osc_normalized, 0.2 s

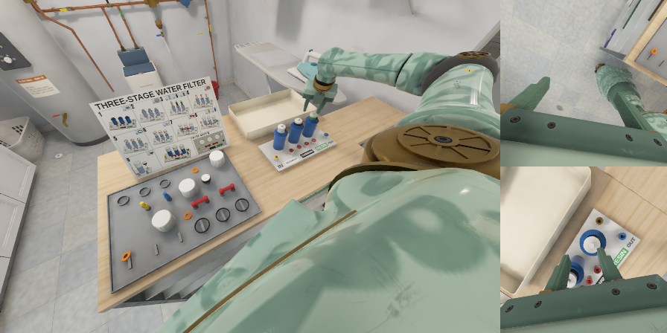R 372 -673 164, 17 -23 -96, -85 -53 -2, 46. L 317 466 334, 0 0 -100, 0 -100 0, 110. Base. Head -43 52. Camera 98 -52 576, 44 -42 -79, -69 -73 0

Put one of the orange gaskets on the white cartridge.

[0.079, 0.278, 0.052, 0.009, 0.000, 0.105, 0.17, 0.000, 0.000, 0.000, 0.000, 0.000, 0.000, -1.00, 0.000, 0.000, 0.000, 0.000, 0.000]
